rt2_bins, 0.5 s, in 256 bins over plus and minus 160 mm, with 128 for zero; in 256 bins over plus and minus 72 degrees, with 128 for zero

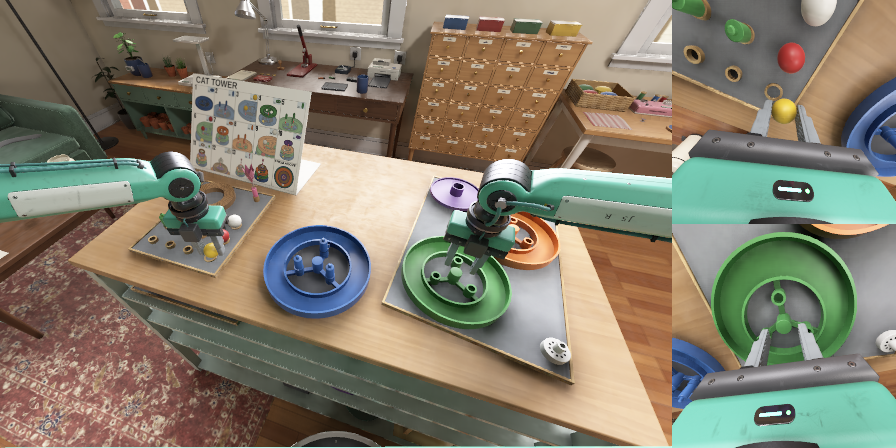R 492 -272 72, 1 1 -100, -44 -90 -1, 42. L 548 293 53, 1 1 -100, -2 -100 -1, 34. Base. Camera 136 0 556, 70 0 -71, 0 -100 0

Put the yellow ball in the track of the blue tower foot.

0 128 128 128 128 128 128 159 88 54 145 128 128 115 189 128 128 128
